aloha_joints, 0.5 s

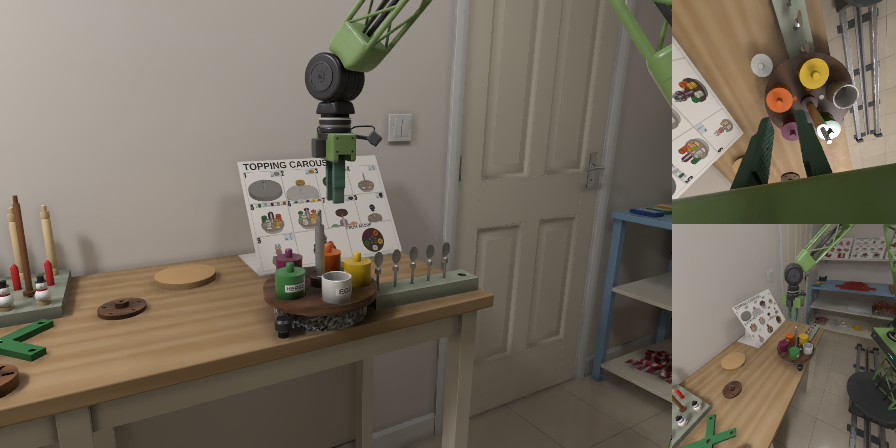R joints -7 27 106 0 46 -54, 777 94 207, 0 0 -100, -88 48 0, 28. Torso joints 611. Base. Camera 168 758 376, 66 -72 -23, -74 -67 0
[-0.129, 0.477, 1.857, 0.004, 0.807, -0.947, 0.27, 0.611, 0.000, 0.000, 0.000]

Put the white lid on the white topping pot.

[-0.035, 0.573, 1.926, 0.012, 0.646, -1.352, 0.27, 0.611, 0.000, 0.000, 0.000]
